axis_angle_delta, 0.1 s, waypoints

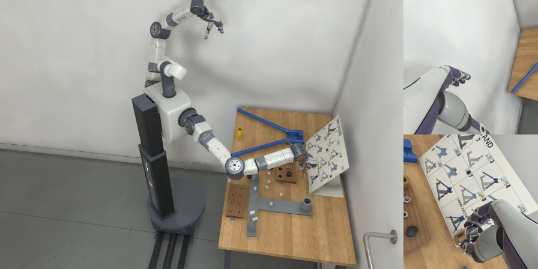R 460 -709 991, 1 0 -100, 99 -15 1, 24, tips 15 27 124, 24 66 125, 6 66 125, -10 43 56, -22 42 51. L 440 87 1468, 0 0 -100, -100 0 0, 96, tips 15 12 123, 21 -106 124, 4 -106 125, -13 -107 122, -28 -104 102. Base. Camera -677 -1368 2425, 41 59 -70, 81 -59 -3

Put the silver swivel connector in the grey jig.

right position: -5.0 -6.7 1.2; rotation: -0.03 0.01 -1.00 13.4; gripper: 0.9; thumb: 0.3 2.8 -1.1; index: -0.2 -1.5 -0.5; middle: 0.0 -1.4 -0.6; ring: 0.0 -0.1 0.0; little: 0.0 0.0 0.0
left position: 0.0 0.1 0.0; rotation: 0.95 0.29 -0.12 0.9
base: 0.0 0.0 0.0
